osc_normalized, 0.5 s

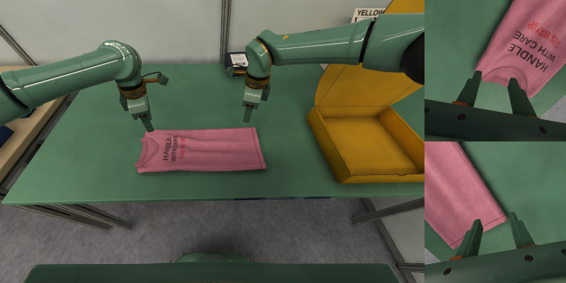R 576 -125 93, -2 1 -100, 96 -28 -2, 44. L 534 212 93, -2 0 -100, -94 -33 2, 44. Base. Head 0 54. Camera 164 0 502, 58 0 -81, 0 -100 0

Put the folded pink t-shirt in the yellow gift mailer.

[-0.025, 0.191, 0.000, -0.007, -0.009, -0.480, 0.20, -0.191, -0.176, -0.001, 0.011, -0.020, 0.449, 0.19, 0.000, 0.000, 0.000, 0.000, 0.000]
